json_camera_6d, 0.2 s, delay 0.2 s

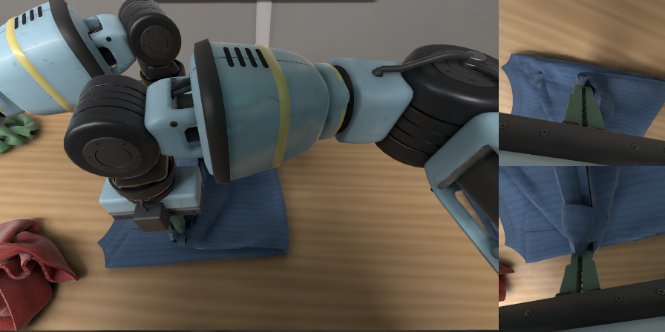R -119 94 375, -1 62 79, 100 -6 6, 4. L -139 -65 497, 0 59 81, 100 -6 4, 3. Base. Head 0 52. Camera 1258, 0 -62 -79
{"right": {"position": [-0.119, 0.094, 0.375], "rotation": [-0.083, -0.783, 0.617, 0.997, -0.062, 0.056], "gripper": 0.004}, "left": {"position": [-0.139, -0.065, 0.497], "rotation": [-0.074, -0.807, 0.586, 0.997, -0.060, 0.043], "gripper": 0.003}, "base": [0.000, 0.000, 0.000], "head": [-0.001, 0.908]}

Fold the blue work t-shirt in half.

{"right": {"position": [-0.154, 0.126, 0.408], "rotation": [-0.083, -0.783, 0.616, 0.996, -0.061, 0.058], "gripper": 0.001}, "left": {"position": [-0.174, -0.037, 0.534], "rotation": [-0.075, -0.808, 0.584, 0.997, -0.060, 0.044], "gripper": 0.002}, "base": [0.000, 0.000, 0.000], "head": [-0.001, 0.908]}
